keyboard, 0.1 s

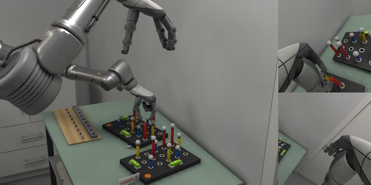R 17 228 940, 0 100 0, 92 0 40, 104, tips 9 -10 133, 25 112 135, 7 113 135, -11 113 131. L 27 665 1447, 0 100 0, -100 0 4, 14, tips 15 -29 134, 17 -72 135, 7 -47 80, -11 -44 71. Base. Camera 792, 0 36 93, 100 0 0

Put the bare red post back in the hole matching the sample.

L> d1 f9 s1 x1
